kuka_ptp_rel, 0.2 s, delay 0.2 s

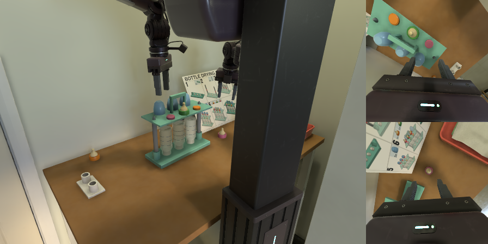R joints -16 -4 14 114 -8 -89 44, 389 -292 210, 13 -3 -99, -76 -64 -9, 53. L joints 89 22 -109 111 -71 -6 40, 358 39 302, -4 -3 -100, -66 75 0, 61. Torso joints 945. Base. Camera -421 394 556, 79 -45 -41, -50 -87 -1

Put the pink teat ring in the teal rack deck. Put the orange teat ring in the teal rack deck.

R: PTP_REL {A1 0.13, A2 -0.14, A3 0.16, A4 -0.19, A5 -0.25, A6 0.02, A7 -0.45}
L: PTP_REL {A1 -0.48, A2 4.30, A3 -0.23, A4 1.24, A5 0.34, A6 -1.93, A7 4.52}
